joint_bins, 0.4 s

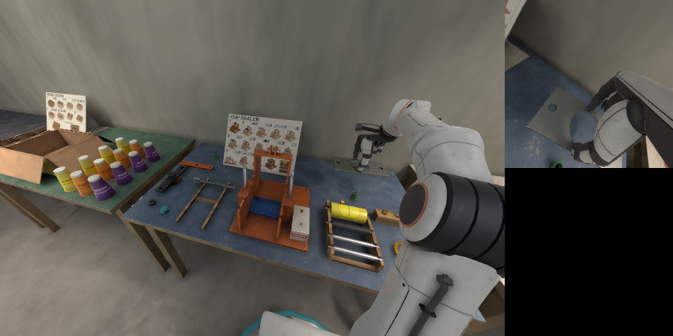R joints 14 20 75 -5 57 -33, 751 -119 172, 0 0 -100, 100 -1 0, 51, tips 21 17 177, 21 115 178, 9 64 90, -14 60 79, -31 59 72. Torso joints 265. Base. Head 15 37. Camera 26 178 606, 77 21 -60, 26 -97 0

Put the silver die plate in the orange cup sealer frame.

109 99 137 105 149 149 66 128 128 128 128 128 128 128 128 128 128 128 128 128 128 128 128 128 128 128 128 128
